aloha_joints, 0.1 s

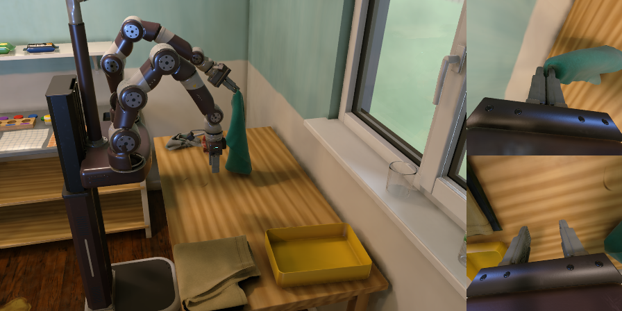R joints -5 15 18 116 1 30 4, 386 -161 237, 0 1 -100, 1 100 1, 50. L joints -7 -8 31 99 -3 10 112, 541 135 437, 74 -8 -67, -67 -25 -70, 6. Torso joints 739. Base. Camera 124 -1555 1074, 21 85 -49, 97 -23 1
[-0.116, -0.147, 0.545, 1.734, -0.047, 0.177, 1.953, 0.07, -0.080, 0.269, 0.323, 2.027, 0.019, 0.518, 0.069, 0.54, 0.739, 0.000, 0.000, 0.000]

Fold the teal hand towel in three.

[-0.157, -0.146, 0.567, 1.773, 0.013, 0.132, 1.977, 0.08, -0.079, 0.277, 0.328, 2.025, 0.020, 0.507, 0.068, 0.54, 0.743, 0.000, 0.000, 0.000]
